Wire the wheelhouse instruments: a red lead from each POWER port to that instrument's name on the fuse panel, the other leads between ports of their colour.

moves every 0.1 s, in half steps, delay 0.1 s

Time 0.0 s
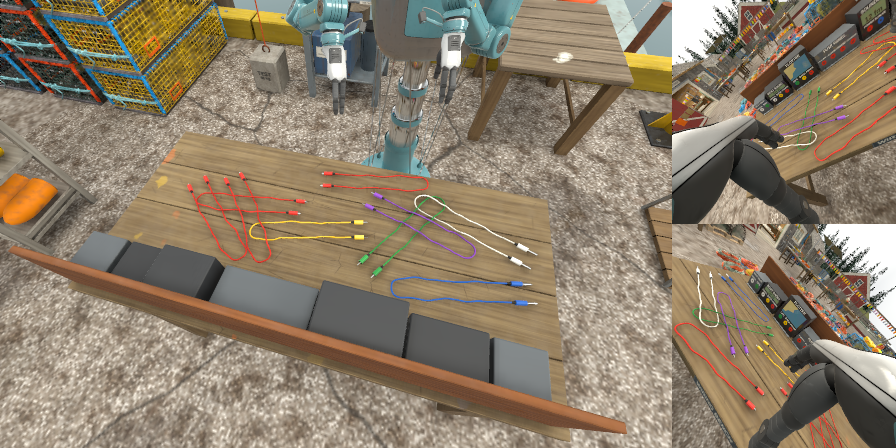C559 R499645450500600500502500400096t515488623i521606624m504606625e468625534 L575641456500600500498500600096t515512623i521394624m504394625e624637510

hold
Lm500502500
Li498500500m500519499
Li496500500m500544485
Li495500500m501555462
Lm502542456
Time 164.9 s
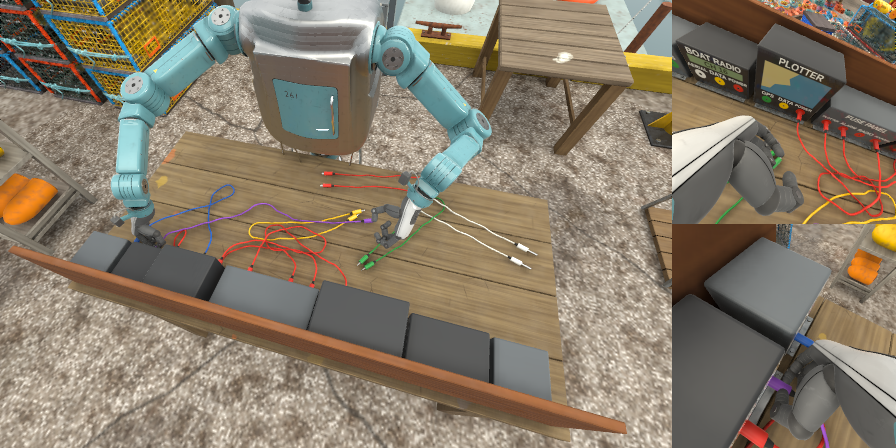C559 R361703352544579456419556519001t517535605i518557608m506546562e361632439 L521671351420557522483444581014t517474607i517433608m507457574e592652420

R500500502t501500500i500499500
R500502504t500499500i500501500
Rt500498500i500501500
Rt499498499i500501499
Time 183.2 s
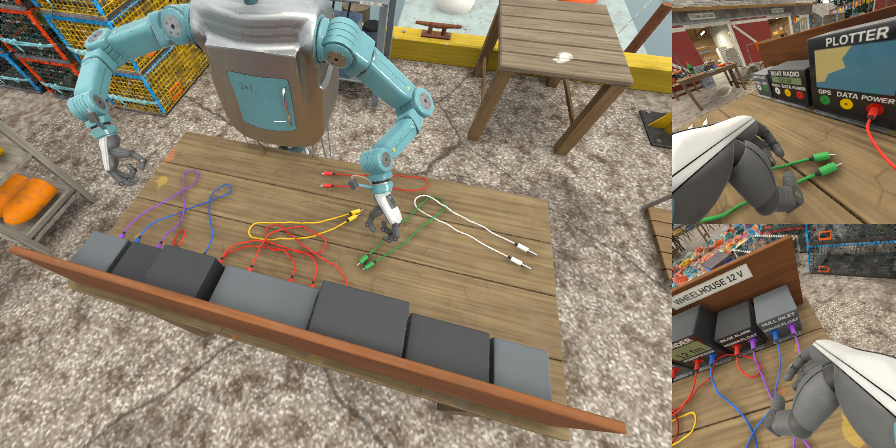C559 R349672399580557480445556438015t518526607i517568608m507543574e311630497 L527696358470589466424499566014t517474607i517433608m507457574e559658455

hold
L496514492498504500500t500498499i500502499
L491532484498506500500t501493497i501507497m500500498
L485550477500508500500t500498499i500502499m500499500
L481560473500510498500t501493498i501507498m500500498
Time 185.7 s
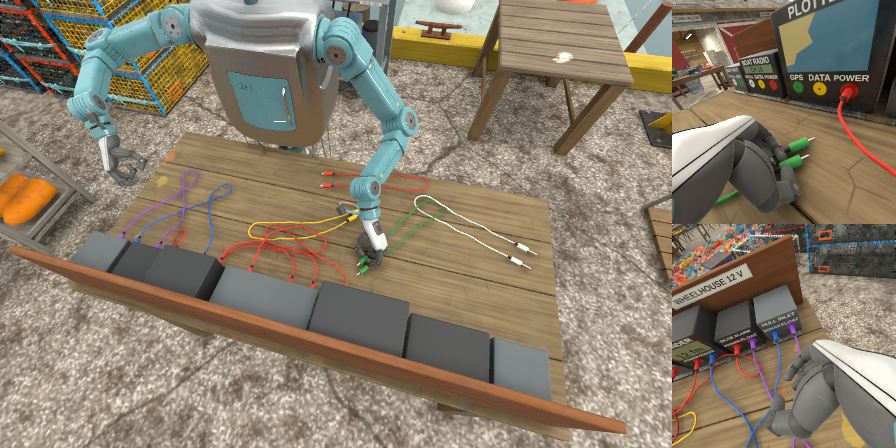C559 R349672399580557480445556438015t518526607i517568608m507543574e311630497 L518712346468589468430500571002t518467607i518442609m507457574e548668446

Lt501492496i502509495m500500499
Lt502482490i504517489m500500497
Lt503475484i505523483
L500498500t503476484i505522484m500500497
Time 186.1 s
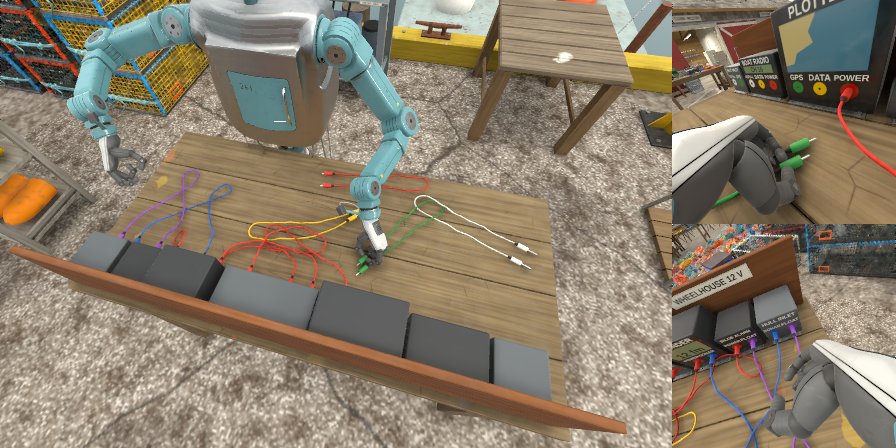C559 R349672399580557480445556438015t518526607i517568608m507543574e311630497 L517712346468589468430500571002t518467607i518443608m507457572e548668446

L500494500t502479486i504519487m500500497
L500478500t501482489i503516490m500500497
L502456502t501486492i502512494m500500497e518482495
L502434504i502512493m500500497e526474491
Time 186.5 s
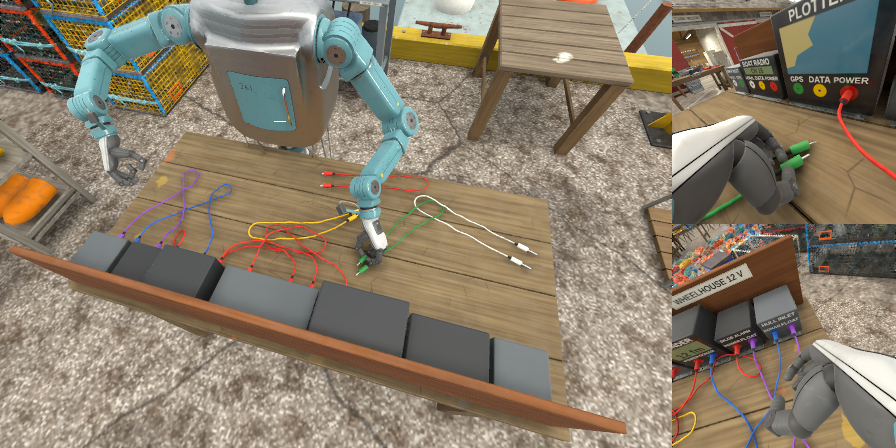C559 R349672399580557480445556438015t518526607i517568608m507543574e311630497 L518707347468589468430500571002t518467608i519444608m507457568e549666445

L504418504m500500497e528470489
L504418504
L504434504m500500497
L502458502
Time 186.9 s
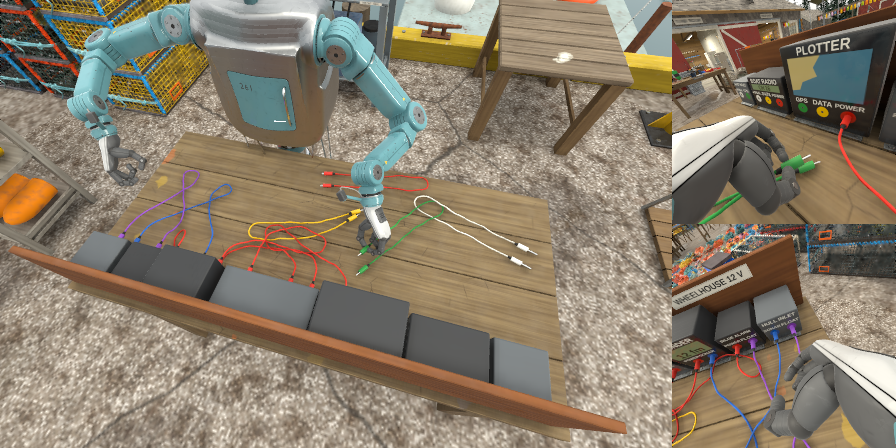C559 R349672399580557480445556438015t518526607i517568608m507543574e311630497 L518691348468589468430500571002t518467608i520444609m507457565e554661443

hold
Lm500498499
hold
L500500500
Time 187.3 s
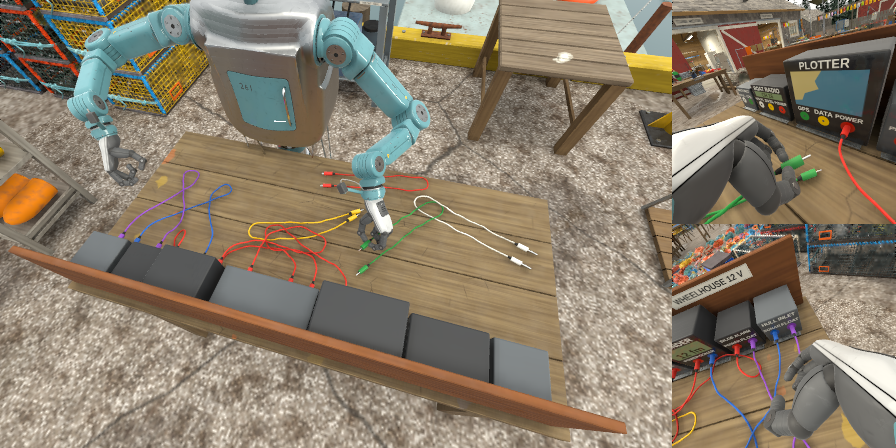C559 R349672399580557480445556438015t518526607i517568608m507543574e311630497 L518689348468589468430500571003t518467608i520444609m507455563e555660442

hold
B500504500
B500512500
B500520500
B500528500
